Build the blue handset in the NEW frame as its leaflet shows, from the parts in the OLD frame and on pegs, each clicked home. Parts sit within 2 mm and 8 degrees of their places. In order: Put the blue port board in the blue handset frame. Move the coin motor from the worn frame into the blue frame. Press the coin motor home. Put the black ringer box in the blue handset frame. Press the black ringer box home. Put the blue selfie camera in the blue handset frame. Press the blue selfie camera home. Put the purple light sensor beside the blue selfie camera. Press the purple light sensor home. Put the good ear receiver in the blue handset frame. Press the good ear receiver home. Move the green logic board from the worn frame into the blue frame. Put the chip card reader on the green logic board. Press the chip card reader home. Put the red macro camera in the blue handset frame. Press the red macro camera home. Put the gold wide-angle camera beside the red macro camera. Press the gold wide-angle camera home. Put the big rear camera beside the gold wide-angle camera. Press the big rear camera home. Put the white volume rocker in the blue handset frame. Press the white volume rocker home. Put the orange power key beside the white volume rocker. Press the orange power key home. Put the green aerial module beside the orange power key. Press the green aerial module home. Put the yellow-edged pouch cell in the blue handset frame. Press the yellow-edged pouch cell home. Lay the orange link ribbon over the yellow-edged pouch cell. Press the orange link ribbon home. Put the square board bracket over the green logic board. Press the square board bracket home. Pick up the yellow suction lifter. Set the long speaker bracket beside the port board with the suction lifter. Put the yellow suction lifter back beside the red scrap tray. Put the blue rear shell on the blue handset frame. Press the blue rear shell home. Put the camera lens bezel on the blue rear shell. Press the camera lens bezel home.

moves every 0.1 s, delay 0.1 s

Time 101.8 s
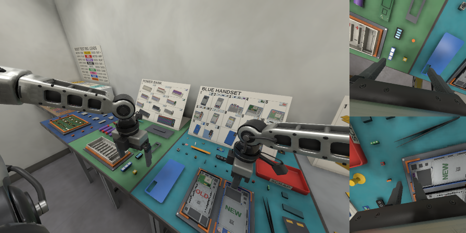C527 R553599314501600499448500414029e591521257 L461585326500600500593500464110e399506299

R496487500501493501500
R492487500501485501500
R487490501500474500500
R482493502500465500500
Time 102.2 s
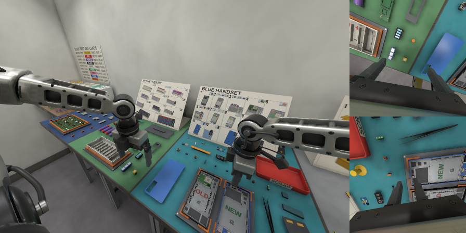C527 R549594314500600500468500405029e590520258 L461585326500600500593500464110e399506299

R479496502500461500500
R479498502500460500500
R479500502500460500500
R480501502500460500500
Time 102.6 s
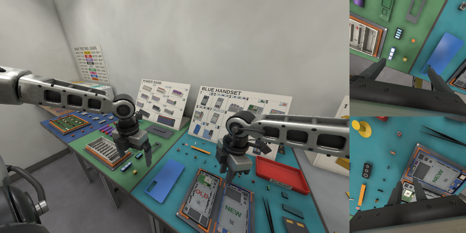C527 R542593315500600500518500402029e587521260 L461585326500600500593500464110e399506299

R479500502500460500500
R480501502500461500500e486501508
R482502502500465500500e487501507
R485504501500470500500
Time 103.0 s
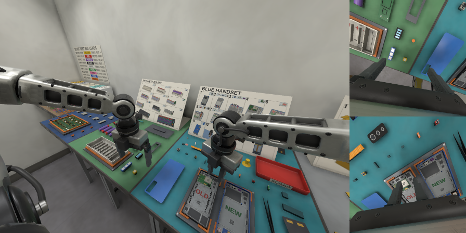C527 R533594316500600500569500428029e582523264 L461585326500600500593500464110e399506299

R490507501500480500500
R495507501500490500500
R498505500
hold
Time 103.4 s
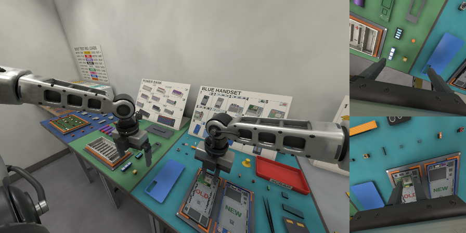C527 R530596316500600500585500447029e578525265 L461585326500600500593500464110e399506299

hold
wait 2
R500504500
R499509501
R499510501
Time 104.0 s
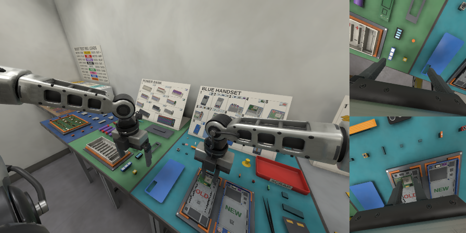C527 R529597316500600500585500447029e578526266 L461585327500600500593500464110e399506299

R499507500
hold
hold
hold
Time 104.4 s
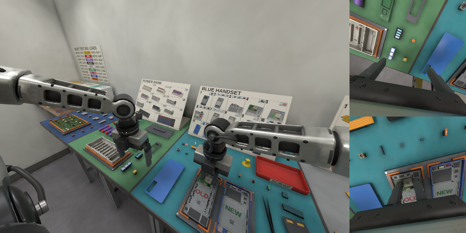C527 R529600316500600500585500447029e578527266 L461585326500600500593500464110e399506299

R501501500500500500489
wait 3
R500500500
R500499500
R500496500
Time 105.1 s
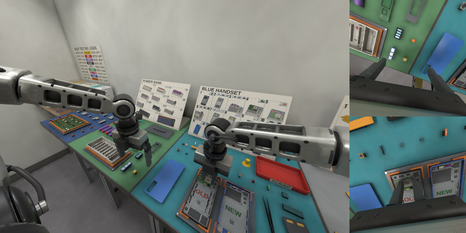C527 R529600316500600500585500447023e578527266 L461585326500600500593500464110e399506299

R500493500
R502490499
R510488494
R522487488500499500500
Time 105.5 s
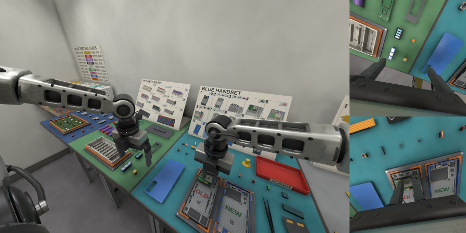C527 R531596315500600500585500447023e580525265 L461585326500600500593500464110e399506299

R537491479
R545498474500499500500
R539507477
R525513485
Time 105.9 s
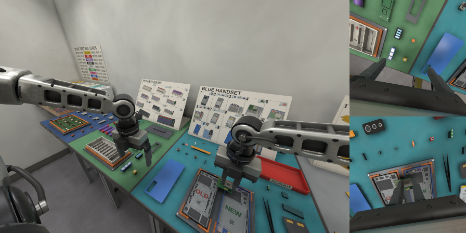C527 R547595306500600501586501448023e595523254 L461585327500600500593500464110e399506299

R512513493
R504510498
R500506500
R499504500
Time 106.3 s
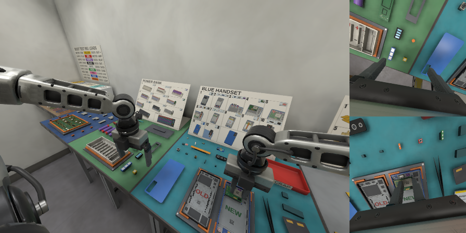C527 R550599304500600500586500448023e597525253 L461585326500600500593500464110e399506299

hold
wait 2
R500504500
R500507500
R500509500
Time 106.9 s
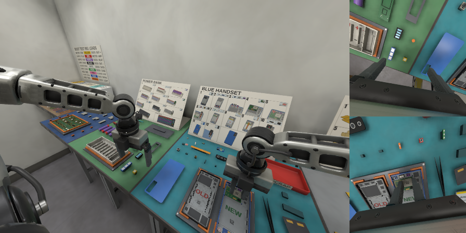C527 R550600304500600500586500448023e597525253 L461585327500600500593500464110e399506299

R500511500
R500512500
R500511500
R500506500
